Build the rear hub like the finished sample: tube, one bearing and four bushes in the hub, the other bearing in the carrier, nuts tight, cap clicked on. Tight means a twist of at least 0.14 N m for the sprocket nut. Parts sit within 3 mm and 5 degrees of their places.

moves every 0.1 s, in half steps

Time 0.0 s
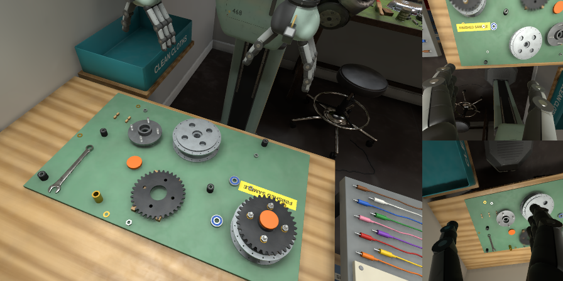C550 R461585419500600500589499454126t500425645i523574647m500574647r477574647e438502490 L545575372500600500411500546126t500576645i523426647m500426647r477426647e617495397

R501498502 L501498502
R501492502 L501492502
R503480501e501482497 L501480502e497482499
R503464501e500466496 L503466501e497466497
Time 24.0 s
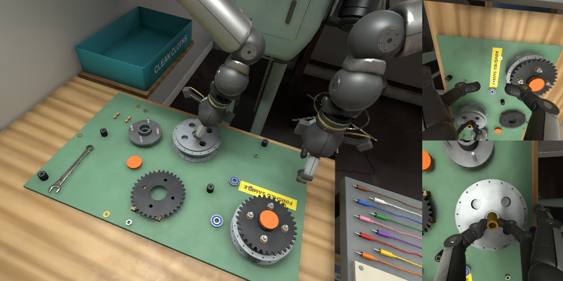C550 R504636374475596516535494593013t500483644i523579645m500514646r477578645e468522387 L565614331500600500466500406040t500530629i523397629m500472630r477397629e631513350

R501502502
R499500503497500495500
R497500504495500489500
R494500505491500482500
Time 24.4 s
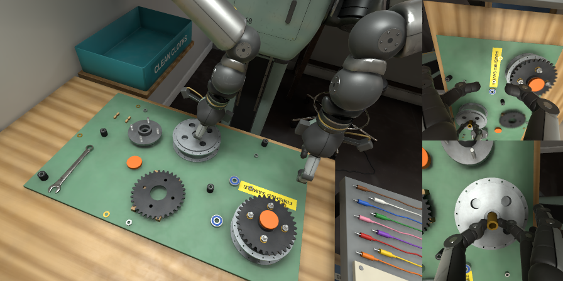C550 R503636374480597513535495593013t500484644i523579645m500515646r477578645e465523388 L565614331500600500466500406040t500530629i523397629m500472630r477397629e631513350

R492500506487500477500
R490500507485500474500
R490500507485500474500
R492500506488502479500
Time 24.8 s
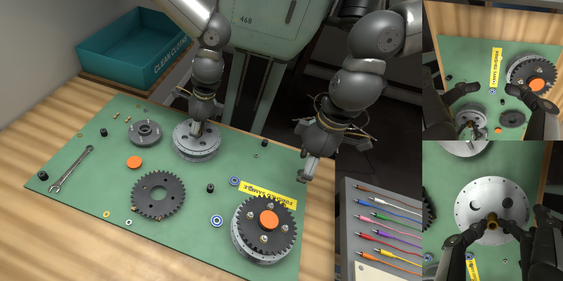C550 R502636375498600502535498594013t500483644i523578645m500515646r477578645e449524397 L565614332500600500466500406040t500530629i523397629m500472630r477397629e631513350

R495500504491502486500
R499500503498500496500
R501500502504500505500
R501502502505500506500
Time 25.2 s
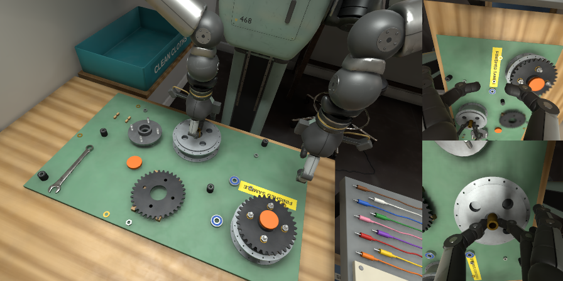C550 R502636375500600502535498594013t500484644i523578645m500515646r477578645e445525399 L565614332500600500466500406040t500530629i523397629m500472630r477397629e631513350

R501502502503500507500
hold
hold
hold
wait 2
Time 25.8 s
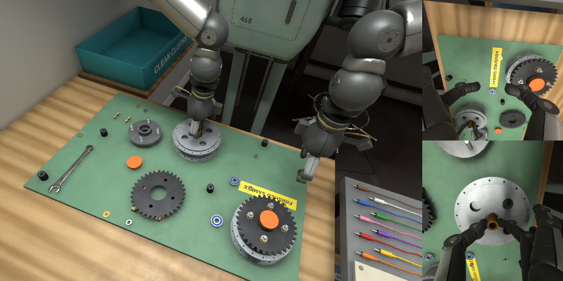C550 R502636375498600503535498594013t500484644i523578645m500515646r477578645e447524398 L565614332500600500466500406040t500530629i523397629m500472630r477397629e631513350

R501496502
R501490502504500503500e512488497
R503486501507500510500
R506488499511500519500
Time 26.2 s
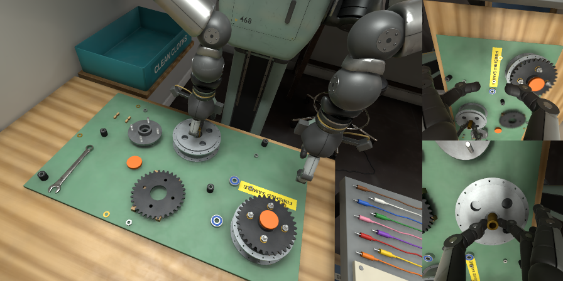C550 R502635375495600505535497594013t500484644i523578645m500515646r477578645e450522396 L565614332500600500466500406040t500530629i523397629m500472630r477397629e631513350

R506490499516498523500
R506492499516500523500
R506494499512500521500
R504496500511500517500
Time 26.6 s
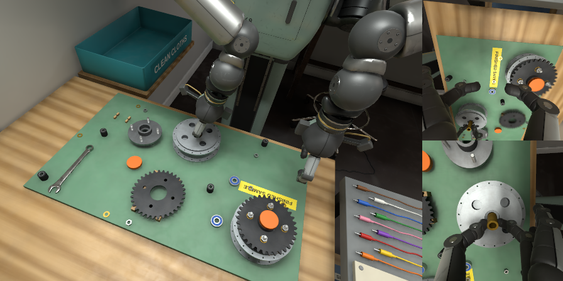C550 R503633374478596516536493593013t500484644i523578645m500515646r477578645e465521389 L565614331500600500466500406040t500530629i523397629m500472630r477397629e631513350

hold
hold
hold
hold
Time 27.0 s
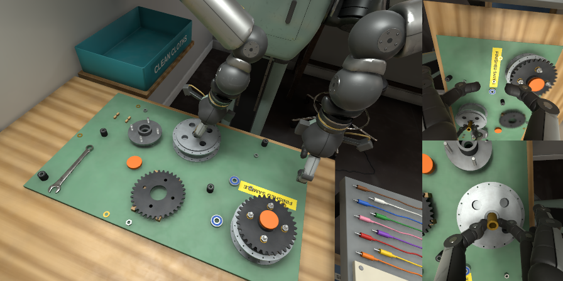C550 R503633374475595519536491593013t500484644i523578645m500515646r477578645e469521387 L565614331500600500466500406040t500530629i523397629m500472630r477397629e631513350

hold
hold
hold
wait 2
R499504503500502496500
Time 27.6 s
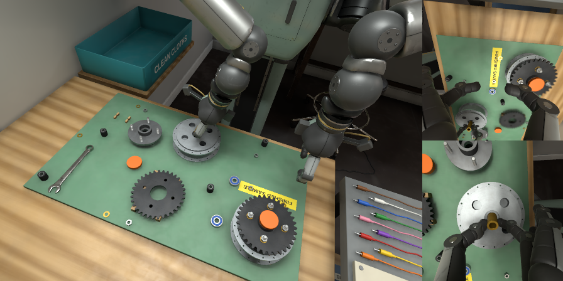C550 R503633374475595519536491593013t500484644i523578645m500515646r477578645e469521387 L565614331500600500466500406040t500530629i523397629m500472630r477397629e631513350

R500510504501502493500
R499510503
R499508503501500497500
R501506502499500498500
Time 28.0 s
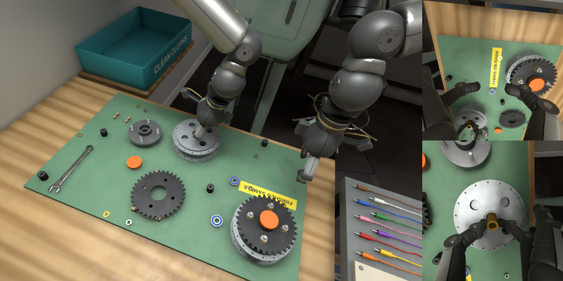C550 R503636374478596520537489592013t500484644i523578645m500515646r477578645e466523387 L565614331500600500466500406040t500530629i523397629m500472630r477397629e631513350

R501504502
R501504502
R501504502
R501504502497500495500
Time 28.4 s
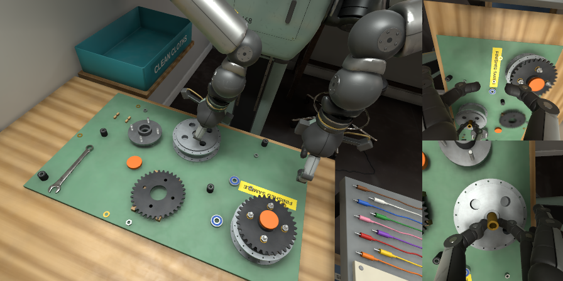C550 R503636374479596519537490593013t500484644i523578645m500515646r477578645e466523387 L565614332500600500466500406040t500530629i523397629m500472630r477397629e631513350

R499504503495500489500
R497504504491500482500
R496504506487500477500
R493504508485500474500
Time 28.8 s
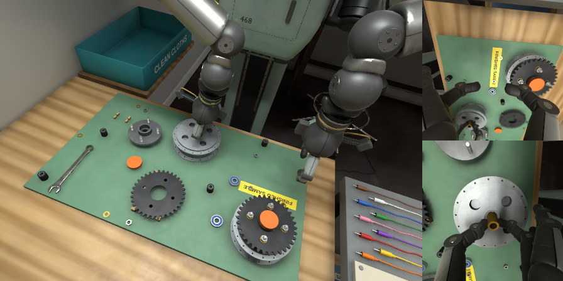C550 R503636374492599511536493593013t500485643i523578645m500515646r477578645e456524392 L565614332500600500466500406040t500530629i523397629m500472630r477397629e631513350

R493504508486500471500e419512548
R493504508489500477500e438510541
R495502507493500486500
R497504504498500496500
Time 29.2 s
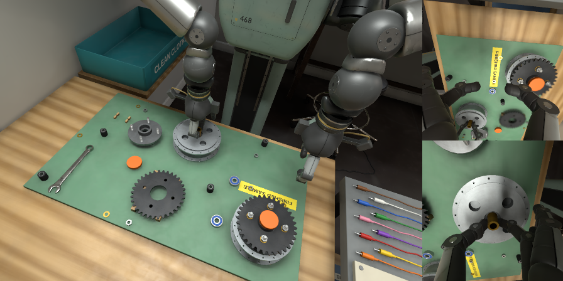C550 R502636375506600503535495594013t500485643i523578645m500515646r477578645e443525401 L565614332500600500466500406040t500530629i523397629m500472630r477397629e631513350

R499504503503500505500
R501504502503500507500
R501504502505500506500
hold
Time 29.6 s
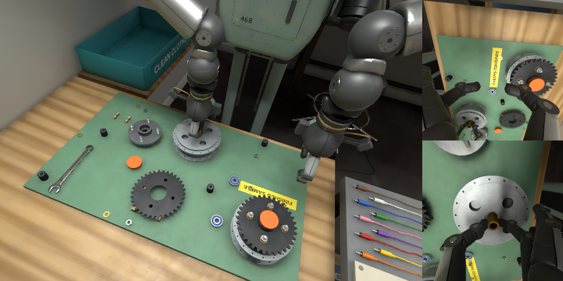C550 R502636375501600506535494594013t500485643i523578645m500515646r477578645e446524399 L565614332500600500466500406040t500530629i523397629m500472630r477397629e631513349

hold
hold
hold
hold
R499498503501500502500
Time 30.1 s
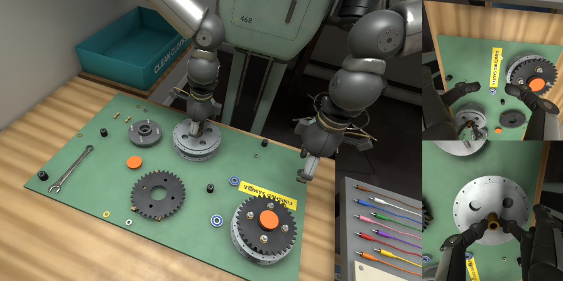C550 R502636375501600506535494594013t500485643i523578645m500515646r477578645e446524398 L565614332500600500466500406040t500530629i523397629m500472630r477397629e631513349

R501490502504500505500
R502486499510500515500
R505486497514498524500
R509488500514498524500
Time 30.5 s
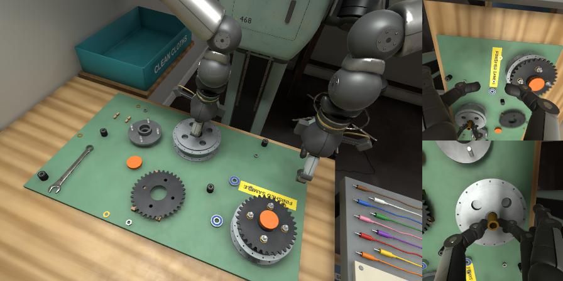C550 R502634375488598514535491593013t500484644i523578645m500515646r477578645e455522393 L565614332500600500466500406040t500530629i523397629m500472630r477397629e631513350

R507490501512500521500
R501494502506500513500
hold
R497500504500500500500
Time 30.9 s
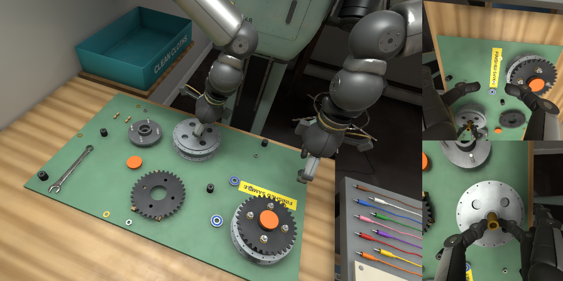C550 R503633375481597518536490593013t500484644i523578645m500515646r477578645e463521390 L565614331500600500466500406040t500530629i523397629m500472630r477397629e631513350

R499500503
hold
hold
hold
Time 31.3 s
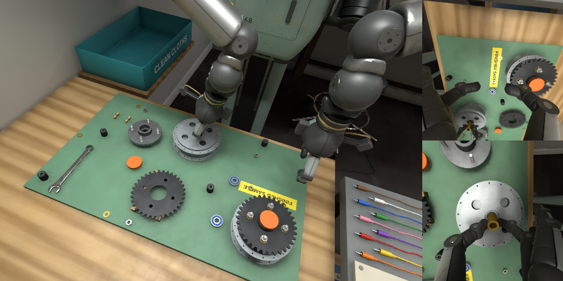C550 R503633375481597518536490593013t500484644i523578645m500515646r477578645e463521389 L565614331500600500466500406040t500530629i523397629m500472630r477397629e631513350

hold
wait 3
R501504502501502497500
R501510502503502496500
R501512502503502496500
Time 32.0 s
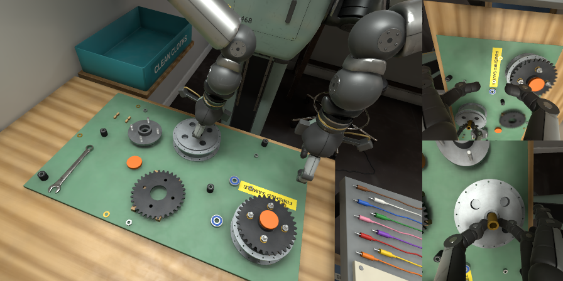C550 R503635375483597520537488592013t500484644i523578645m500515646r477578645e463523389 L565614332500600500466500406040t500530629i523397629m500472630r477397629e631513350

R501508502t500516494i500501499m500471486
R501506502
R501506502
R501506502i500499500m500473486
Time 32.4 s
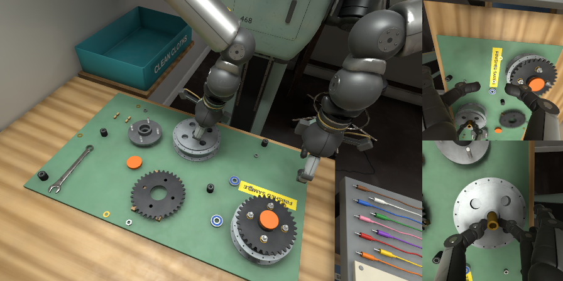C550 R503636374483597520537488592013t500484644i523579645m500515646r477578645e463524389 L565614332500600500466500406040t500530629i523397629m500472630r477397629e631513350

R503506501
R503506501497500495500
R501506502495500489500
R498506505491500482500
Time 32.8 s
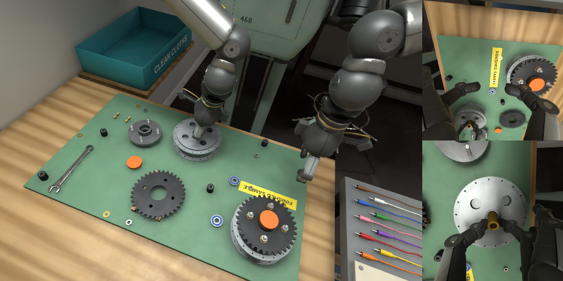C550 R503636374488598517537489592013t500485644i523578645m500516646r477578645e460524390 L565614332500600500466500406040t500530629i523397629m500472630r477397629e631513349

R496506506487500477500
R494506505485500474500
R492506506487498473500e423516548
R492506506489500477500e440512545
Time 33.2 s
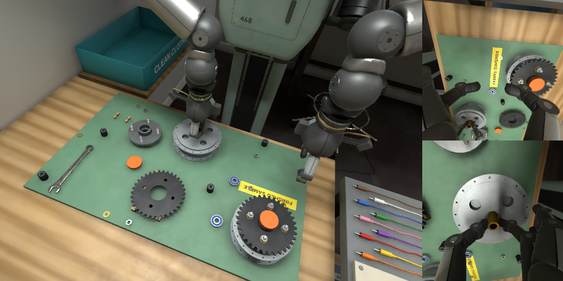C550 R502636375506600506534492594013t500485644i523578645m500516646r477578645e445526399 L565614332500600500466500406040t500530629i523397629m500472630r477397629e631513350

R494506505493500486500e460514528
R497506504498500496500e489510505
R499508503503500505500
R499508503505500506500
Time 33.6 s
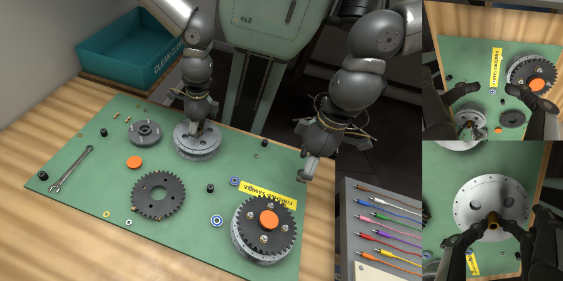C550 R502636375507600505534493594013t500485644i523578645m500516646r477578645e441526402 L565614332500600500466500406040t500530629i523397629m500472630r477397629e631513350

R499508503505500506500
hold
hold
hold
hold
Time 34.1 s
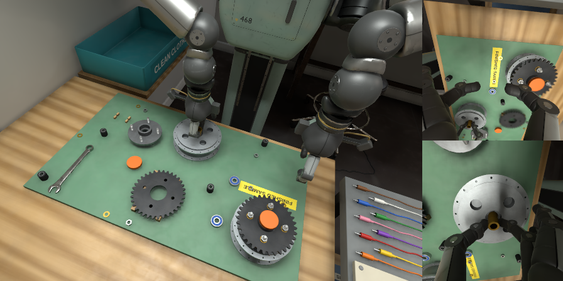C550 R502636375506600506534492594013t500485644i523578645m500516646r477578645e443526400 L565614332500600500466500406040t500530629i523397629m500472630r477397629e631513350

hold
R497504504
R497502504
R495500504493502495500
R495500507485502487500t500511496m500477490
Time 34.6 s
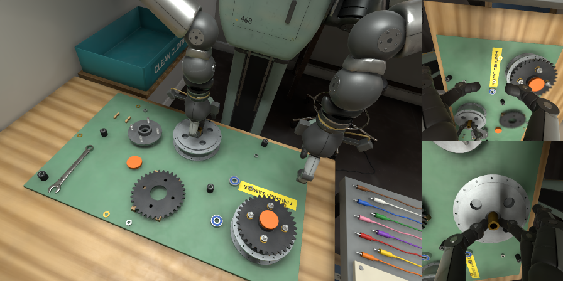C550 R502636375507600504534493594013t500485644i523578645m500516646r477578645e441526402 L565614331500600500466500406040t500530629i523397629m500472630r477397629e631513350

R496498506487502491500t500504498m500492497
Rt500500499m500501500
Rt500500499
Rm500501500
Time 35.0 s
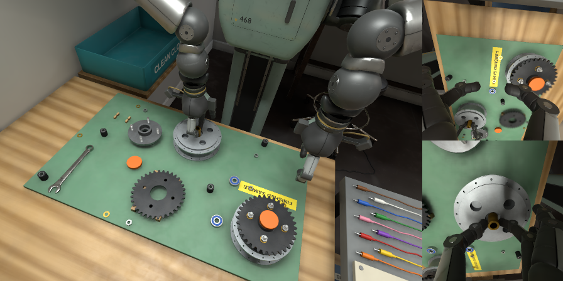C550 R502636376511599498535498594017t500483644i523578645m500518647r477578645e437527405 L565614332500600500466500406040t500530629i523397629m500472630r477397629e631513350

Rt500499500
Rt500497500m500502500
Rt500494501i500508496m500504500r500508496
Rt500494501i500516491r500514492
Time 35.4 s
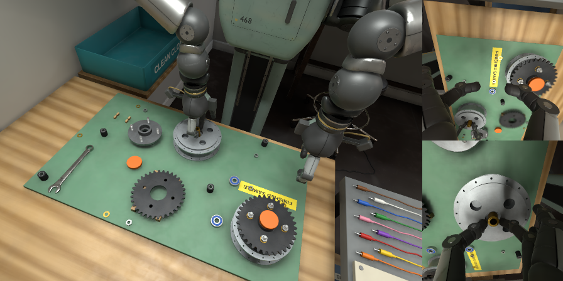C550 R502636376511599499535498594022t500481644i523579644m500520647r477579644e437527405 L565614332500600500466500406040t500530629i523397629m500472630r477397629e631513350

Ri500517490r500514492
Ri500515490r500513492
Ri500510493r500510494
Ri500507495r500508494
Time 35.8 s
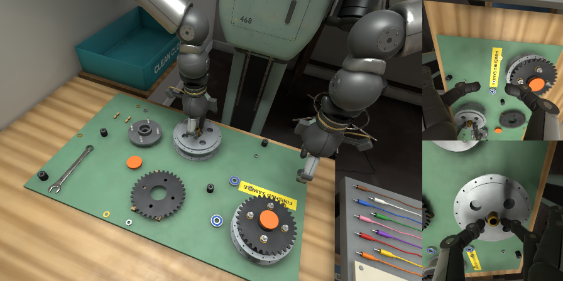C550 R502636376511599499535497594028t500477645i523599633m500522647r477596634e437527405 L565614332500600500466500406040t500530629i523397629m500472630r477397629e631513350

Rr500506495
hold
Ri500502498
hold
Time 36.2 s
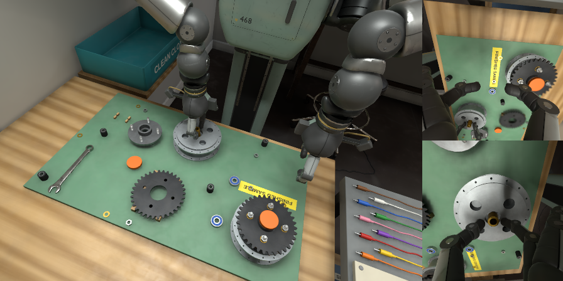C550 R502636376511599499535498594028t500477645i523601631m500523647r477602630e437527405 L565614332500600500466500406040t500530629i523397629m500472630r477397629e631513350

hold
hold
Rt500498501
hold
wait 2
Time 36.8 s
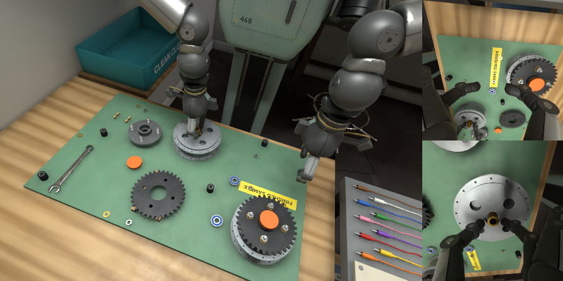C550 R502636376511599499535498594029t500476645i523601631m500523647r477602630e437527405 L565614332500600500466500406040t500530629i523397629m500472630r477397629e631513350

hold
R501500502501500506500t500496500m500502500
R501502502502500513500t500494500m500504500
R501500502501500515500t500493500
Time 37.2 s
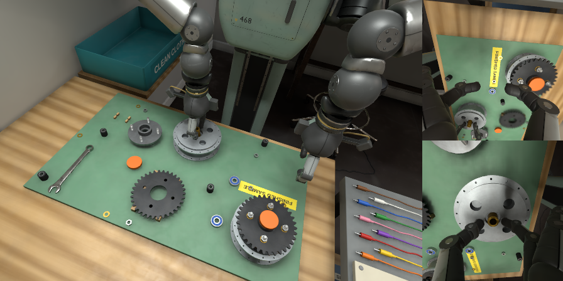C550 R502636376506600499535499594032t500475645i523601631m500524647r477602630e441526403 L565614332500600500466500406040t500530629i523397629m500472630r477397629e631513350

R501500502500500513500
R501500502502498508500t500498500
R501496502t500501500
R497486504
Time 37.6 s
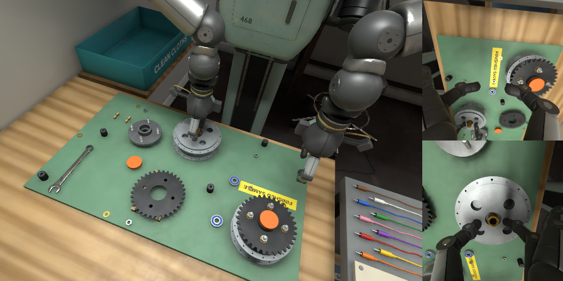C550 R502636376500600500534500594038t500470645i523601631m500526647r477602630e445524399 L565614331500600500466500406040t500530629i523397629m500472630r477397629e631513350

R498474505t500502500
R498476505500488500500
R500484504500472500500e503482507
R499490503500462500500
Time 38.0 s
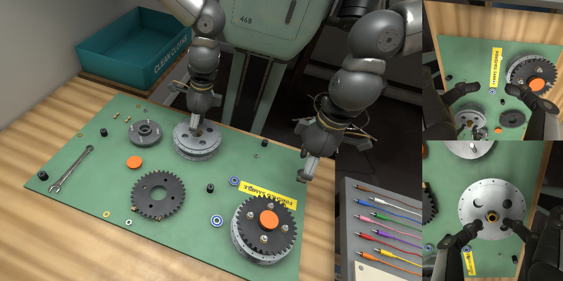C550 R502632376500600500525500597036t500472645i523601631m500526647r477602630e445521401 L565614332500600500466500406040t500530629i523397629m500472630r477397629e631513350

R499494503500454500500
R499498503500440500500
R499498503500426500500
R499498503500418500500e509486500
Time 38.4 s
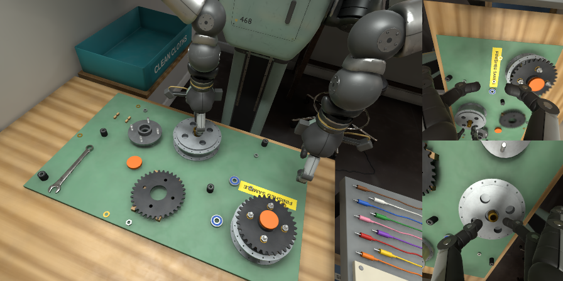C550 R501631376500600500481500598036t500472645i523601631m500526647r477602630e446519402 L565614331500600500466500406040t500530629i523397629m500472630r477397629e631513350

R501498502500420500500
R501500502499422498500
R498502501499428498500
R498502501500442500500e506492499
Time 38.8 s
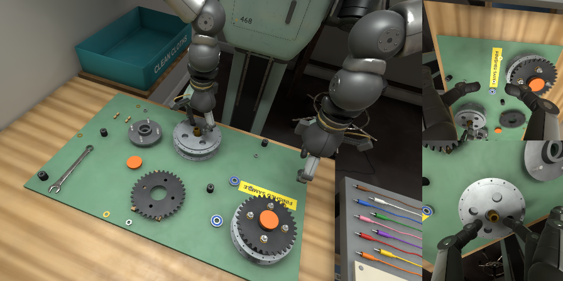C550 R501631376500600500430500571036t500472645i523601631m500526647r477602630e447517402 L565614332500600500466500406040t500530629i523397629m500472630r477397629e631513350

R499502503500458500500
R501506502500470500500
R499514503500480500500
R499520503500490500500
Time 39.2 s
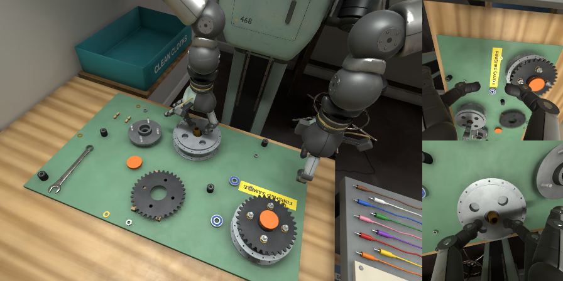C550 R501633376500600500414500552036t500472645i523601631m500526647r477602630e448516401 L565614332500600500466500406040t500530629i523397629m500472630r477397629e631513350

R499520503t500502500i500502498m500498500
R501512502t500505500m500494500
Rt500505500
Rt500505500m500494500
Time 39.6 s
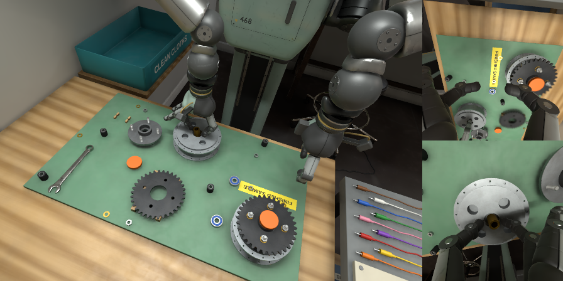C550 R501636376500600500414500551029t500476645i523600631m500522647r477602630e448519400 L565614331500600500466500406040t500530629i523397629m500472630r477397629e631513350

Rt500505500m500494500
Rt500505500m500494500
Rt500505500m500494500
Rt500505500m500494500
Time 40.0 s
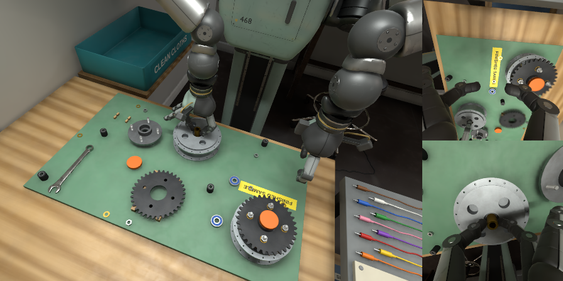C550 R501636376500600500414500551018t500481645i523600631m500516647r477602630e448519400 L565614332500600500466500406040t500530629i523397629m500472630r477397629e631513350

Rt500501500m500498499
Rt500503499i500501499m500493497r500499501
Rt500506497i500499501m500488494r500495504
Rt500509496i500495504m500486494r500494505
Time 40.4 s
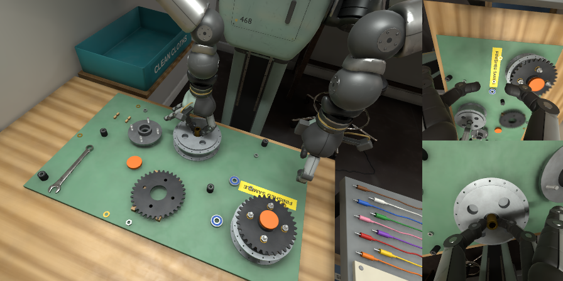C550 R501636376500600500414500551016t500481645i523599632m500515646r477601631e448519400 L565614332500600500466500406040t500530629i523397629m500472630r477397629e631513350

Ri500493505m500487495r500494505
Ri500493505r500494505
Ri500493505r500493505
Ri500493504r500493505
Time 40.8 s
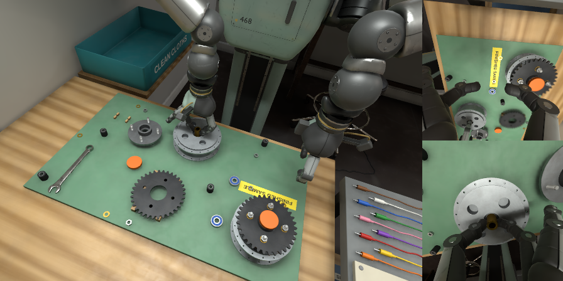C550 R501636376500600500414500551015t500482644i523591638m500514646r477593637e448519400 L565614332500600500466500406040t500530629i523397629m500472630r477397629e631513350

Ri500493504r500494504
Rt500506498i500497502m500490497
R499496503t500502499i500503499m500497499r500501499
Rt500499500i500504498m500500499r500503498
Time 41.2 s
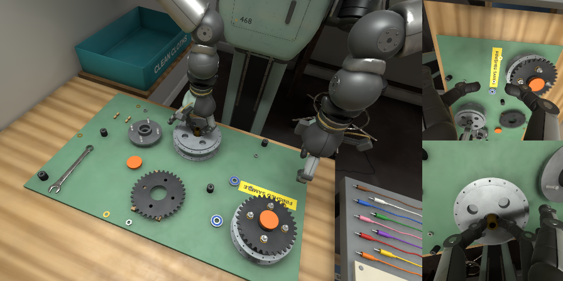C550 R501636376500600500414500551016t500482644i523587641m500515647r477588640e448518400 L565614331500600500466500406040t500530629i523397629m500472630r477397629e631513350

R501496502i500503498m500500499
Rt500499500i500501499m500501500
Rt500499500i500504497
Rt500497500i500504497m500503500
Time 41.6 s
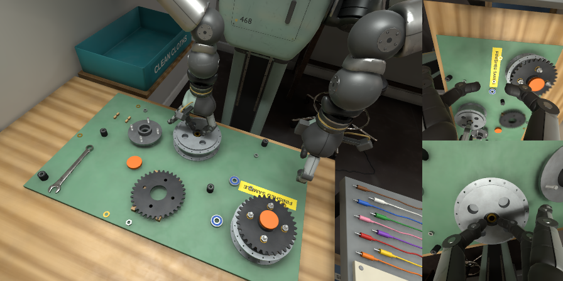C550 R501636376500600500414500551018t500480645i523587641m500517646r477591638e448518400 L565614332500600500466500406040t500530629i523397629m500472630r477397629e631513350

Rt500495500i500511492m500506500r500505496
Rt500496500i500508494r500508494
Ri500507495r500509493
Ri500505496r500507494
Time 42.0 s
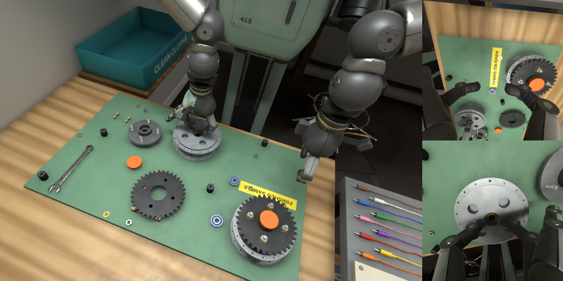C550 R501636376500600500414500551028t500476645i523595636m500522646r477598633e448518400 L565614332500600500466500406040t500530629i523397629m500472630r477397629e631513350

Ri500507494
Rr500502498
R499496503t500498500m500502500r500504497 L497500504
R496484502i500504496 L486508507
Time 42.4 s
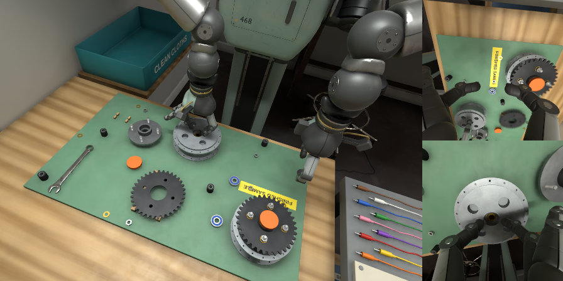C550 R501635376500600500414500551030t500475645i523599632m500523647r477601631e448518400 L564614332500600500466500406040t500530629i523397629m500472630r477397629e631513350

R486472503500502500500t500499500m500501500r500502498 L471520510500498500500
R453472503500510500500 L448538516
R416476505500518500500i500503498 L426554522500496500500e419522470
R396480506499520498500e420514574 L413562527
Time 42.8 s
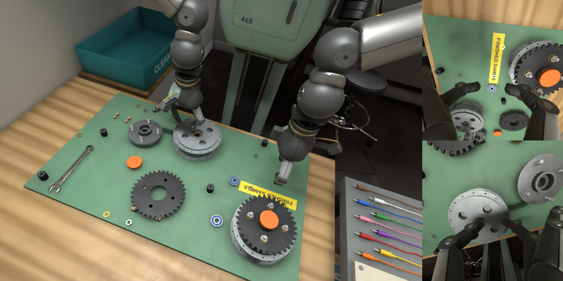C550 R489630377500600500419500558032t500474645i523601631m500524647r477602629e441515409 L552624335500600500468500405040t500530629i523397629m500472630r477397629e619517345

R393482508500522500500i500503497e413538578 L412562525500496500500
R391482509500522500500e422540582 L415564526
R393482508499522503500 L425562523498498501500
R392480506499522503500 L447556519498498501500
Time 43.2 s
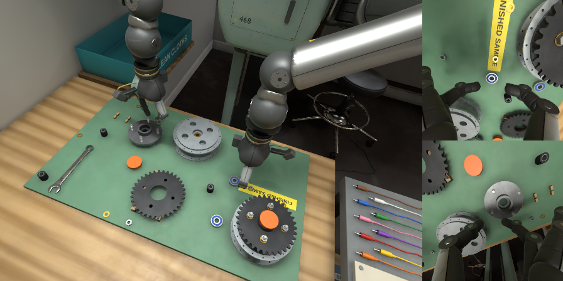C550 R465626378500600500429500571032t500474645i523603629m500524647r477602629e424522427 L534638340501600500470500405040t500530629i523397629m500472630r477397629e599525341

R396480506501522502500 L469546510499498503500
R396480506501524502500 L488538503
R396480506501522502500 L498532501
R398480505499520503500e485508547 L503518501
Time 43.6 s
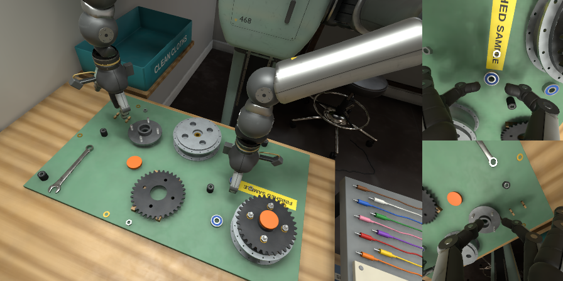C550 R442622380500600500442500581032t500474645i523603629m500524647r477602629e417525442 L531646341500600500470500404040t500530629i523397629m500472630r477397629e593532339

R404482504499520503500e490502538
R428486504500516500500
R457490503500510500500
R481494502
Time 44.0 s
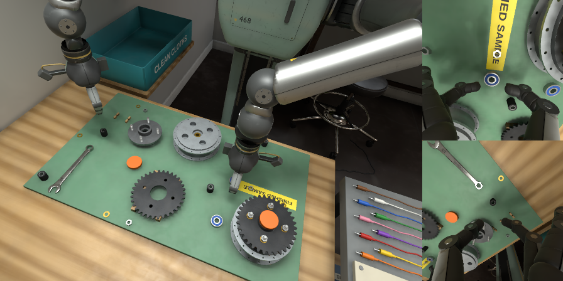C550 R428620380501600500451501587032t500474645i523603629m500524647r477602629e415526449 L531646341500600500470500405040t500530629i523397629m500472630r477397629e593533339

R496496502
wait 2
R503498501
hold
R504498500
